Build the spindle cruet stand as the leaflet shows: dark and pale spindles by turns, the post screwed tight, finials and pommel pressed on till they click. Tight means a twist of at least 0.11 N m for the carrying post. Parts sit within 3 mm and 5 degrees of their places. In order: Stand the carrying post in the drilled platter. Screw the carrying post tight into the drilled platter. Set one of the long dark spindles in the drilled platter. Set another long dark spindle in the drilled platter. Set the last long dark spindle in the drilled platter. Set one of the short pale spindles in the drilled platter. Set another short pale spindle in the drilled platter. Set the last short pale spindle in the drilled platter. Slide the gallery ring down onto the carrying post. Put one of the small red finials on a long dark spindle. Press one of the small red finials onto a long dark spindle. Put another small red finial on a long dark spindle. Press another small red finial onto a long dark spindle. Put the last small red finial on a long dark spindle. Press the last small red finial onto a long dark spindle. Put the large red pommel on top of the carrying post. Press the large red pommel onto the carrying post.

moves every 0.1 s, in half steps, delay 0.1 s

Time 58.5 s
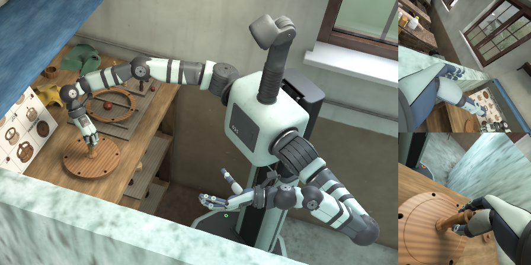C546 R433861578500600500567500426024t513520605i520556606m505557606r492534556e479795612 L539777468420490559560476576081t513510603i518411604m503411605r489410602e654808458

Rt500508498i500495499m500498499
Rt501517495i499492497m500495497r500500498
Rt502524493i499490497m499492496
R503498500501528501500i499490497r500500497
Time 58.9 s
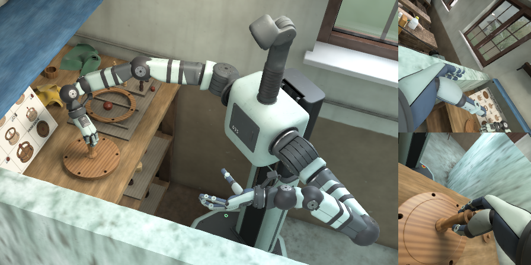C546 R433861578500600500567500426022t513521605i520555606m505556605r492534554e479795612 L539777468420490559560476576081t513510603i518411604m503411605r489410602e654808458

R503498497501566501500
R506498497500594500500m500492497r500500498
R504498498499606501500i498490497r500500498e524386503
R503498500499614501500
